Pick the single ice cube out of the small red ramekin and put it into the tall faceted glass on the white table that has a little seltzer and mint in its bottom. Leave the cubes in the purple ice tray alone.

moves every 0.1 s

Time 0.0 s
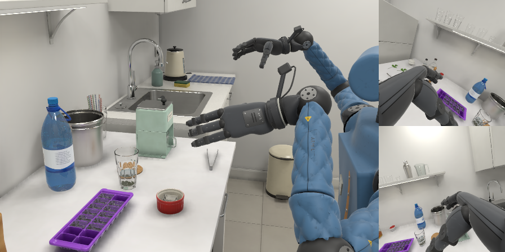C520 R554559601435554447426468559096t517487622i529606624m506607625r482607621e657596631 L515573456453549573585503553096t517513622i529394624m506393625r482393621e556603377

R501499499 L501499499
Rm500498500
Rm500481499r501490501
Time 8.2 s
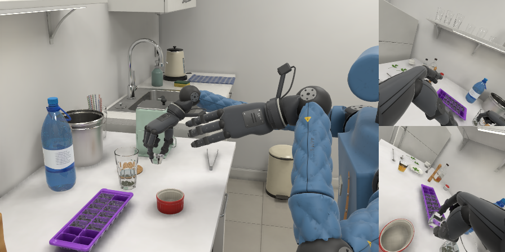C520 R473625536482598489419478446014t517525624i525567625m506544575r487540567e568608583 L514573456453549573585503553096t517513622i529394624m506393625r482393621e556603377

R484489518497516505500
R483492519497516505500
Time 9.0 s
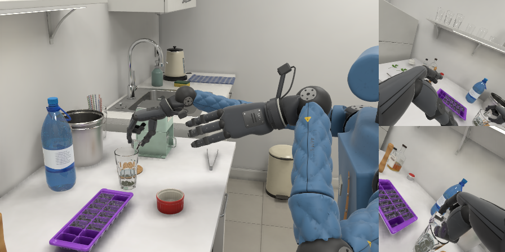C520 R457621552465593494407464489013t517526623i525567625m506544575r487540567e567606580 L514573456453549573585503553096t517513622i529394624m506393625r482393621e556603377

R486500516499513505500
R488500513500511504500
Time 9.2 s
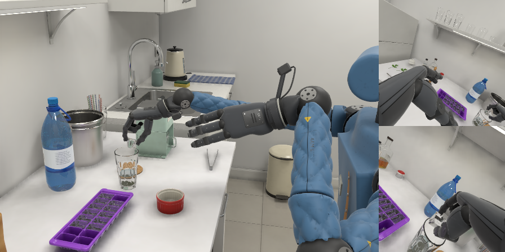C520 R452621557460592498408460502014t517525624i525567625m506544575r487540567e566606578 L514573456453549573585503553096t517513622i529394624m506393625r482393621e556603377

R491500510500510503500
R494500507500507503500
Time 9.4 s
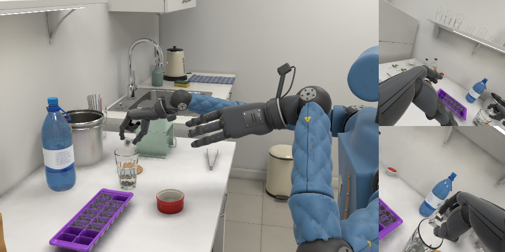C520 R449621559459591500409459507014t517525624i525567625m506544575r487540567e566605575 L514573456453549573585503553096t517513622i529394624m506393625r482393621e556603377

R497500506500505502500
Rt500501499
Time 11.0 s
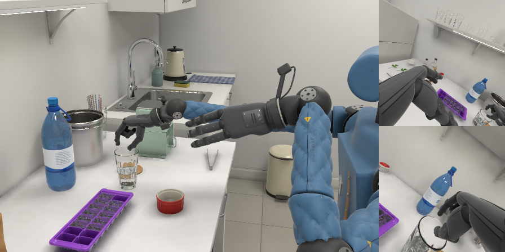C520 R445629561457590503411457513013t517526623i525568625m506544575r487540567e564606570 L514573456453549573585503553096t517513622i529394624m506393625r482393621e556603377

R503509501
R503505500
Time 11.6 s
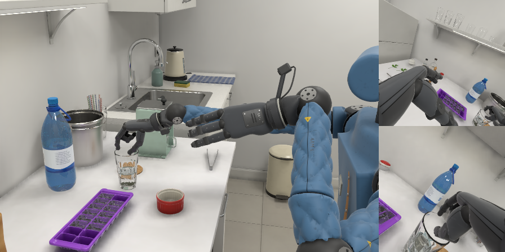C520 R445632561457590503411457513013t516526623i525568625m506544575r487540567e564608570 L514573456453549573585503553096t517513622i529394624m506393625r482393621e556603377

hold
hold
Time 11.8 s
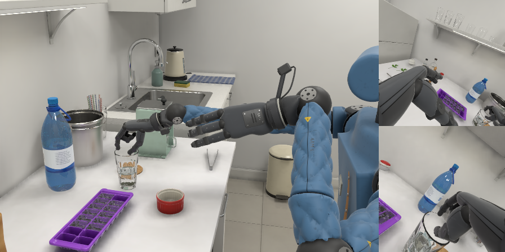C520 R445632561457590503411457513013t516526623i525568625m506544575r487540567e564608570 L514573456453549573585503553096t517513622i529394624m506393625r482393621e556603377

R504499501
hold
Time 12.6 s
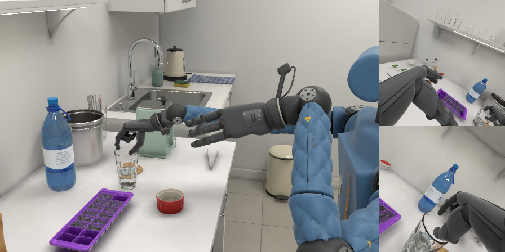C520 R445632561457590503411457513017t516523623i526569625m506544575r487540567e564609570 L514573456453549573585503553096t517513622i529394624m506393625r482393621e556603377

R503497500
R503492500
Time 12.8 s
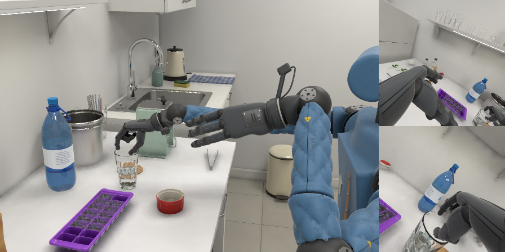C520 R445632561457590503411457513017t516523623i526570625m506544575r487540567e564608570 L514573456453549573585503553096t517513622i529394624m506393625r482393621e556603377

R503484500
R505475500
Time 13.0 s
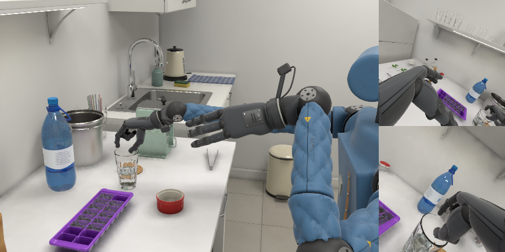C520 R445629561457590503411457513017t516523623i526570625m506544575r487540567e564607570 L514573456453549573585503553096t517513622i529394624m506393625r482393621e556603377

R508467500
R513463500500500498500e503481507
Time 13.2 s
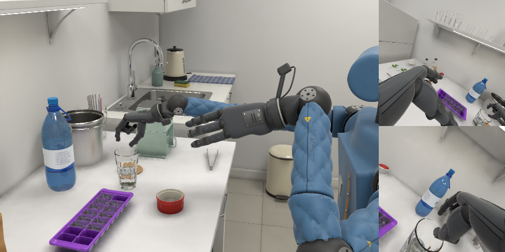C520 R446622561457590503411457513017t516523623i526570625m506544575r487540567e565604571 L514573456453549573585503553096t517513622i529394624m506393625r482393621e556603377

R519462500499500497500e504481513
R527465500499500497500
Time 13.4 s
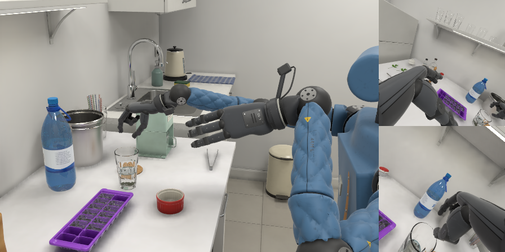C520 R450614561459591502410459513017t516523623i526570625m506544575r487540567e566600575 L514573456453549573585503553096t517513622i529394624m506393625r482393621e556603377

R533472499
R530480500500500498500
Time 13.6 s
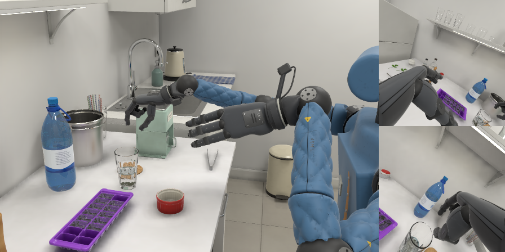C520 R457608560460592502409460513017t516523623i526570625m506544575r487540567e568599582 L514573456453549573585503553096t517513622i529394624m506393625r482393621e556603377

R523488500
R514494499499499498500
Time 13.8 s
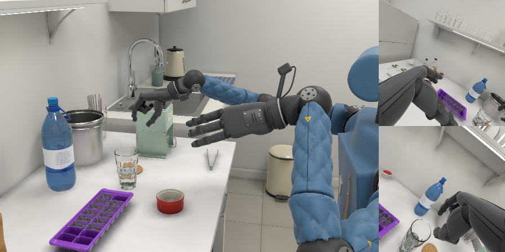C520 R461605560461592502409461514017t516523623i526570625m506544575r487540567e570599586 L515573456453549573585503553096t517513622i529394624m506393625r482393621e556603377

hold
R502499500500500500500
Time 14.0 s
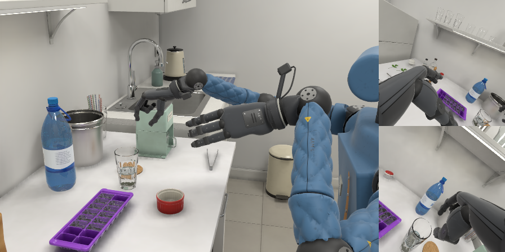C520 R463605560462593501408463513017t516523623i526570625m506544575r487540567e570599587 L514573456453549573585503553096t517513622i529394624m506393625r482393621e556603377

R501498500
hold
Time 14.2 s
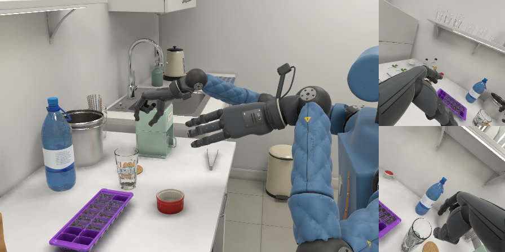C520 R463605560462593502408462513017t516523623i526570625m506544575r487540567e570600587 L514573456453549573585503553096t517513622i529394624m506393625r482393621e556603377

hold
hold
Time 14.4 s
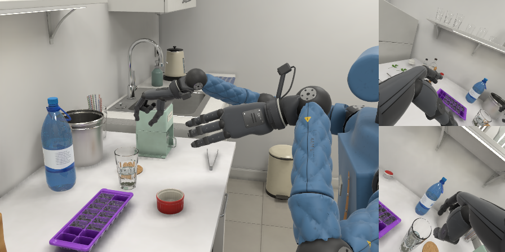C520 R463605560462593502408462513017t516523623i526570625m506544575r487540567e570599587 L514573456453549573585503553096t517513622i529394624m506393625r482393621e556603377

hold
hold
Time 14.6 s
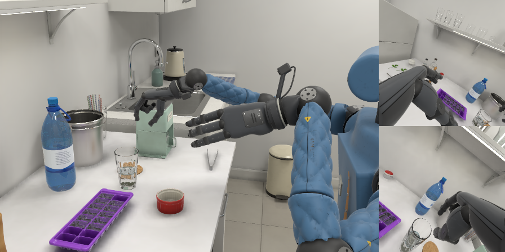C520 R463605560462593502408462513017t516523623i526570625m506544575r487540567e570599586 L514573456453549573585503553096t517513622i529394624m506393625r482393621e556603377

hold
hold
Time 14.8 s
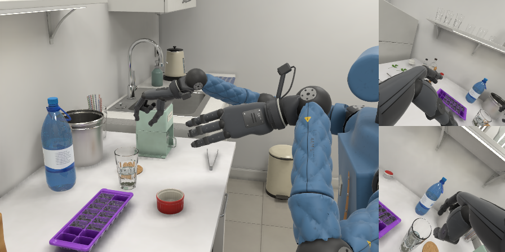C520 R463605560462592502408462513017t516523623i526570625m506544575r487540567e570599586 L514573456453549573585503553096t517513622i529394624m506393625r482393621e556603377

hold
hold
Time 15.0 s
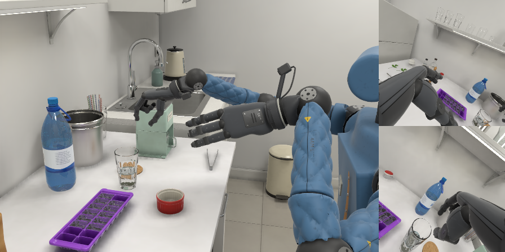C520 R463605560462592502408462513017t516523623i526570625m506544575r487540567e570599586 L514573456453549573585503553096t517513622i529394624m506393625r482393621e556603377

hold
hold
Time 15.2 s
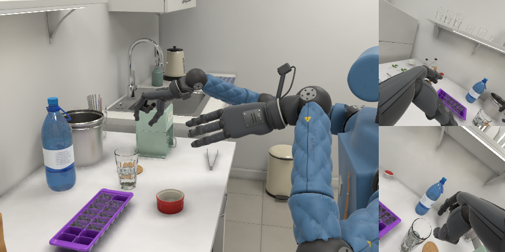C520 R463605560462592502408462513017t516523623i526570625m506544575r487540567e570599586 L514573456453549573585503553096t517513622i529394624m506393625r482393621e556603377

hold
hold
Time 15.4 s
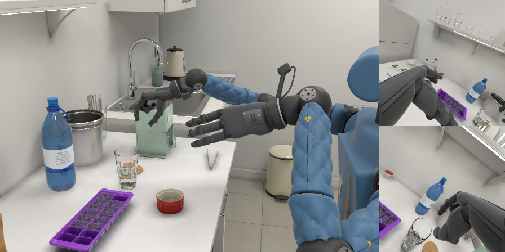C520 R463605560462592502408462513017t516523623i526570625m506544575r487540567e570599586 L514573456453549573585503553096t517513622i529394624m506393625r482393621e556603377

done
